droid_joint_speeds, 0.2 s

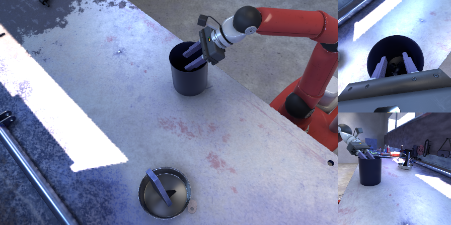R joints 9 -11 -22 81 -10 60 6, 418 -277 1002, 61 -46 -65, -61 -79 0, 44. Torso joints 178. Camera 851 208 1823, -28 -41 -87, -73 68 -9

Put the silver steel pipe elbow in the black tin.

[0.00, 0.00, 0.00, 0.00, 0.00, 0.01, 0.00, 0.60, 0.000]
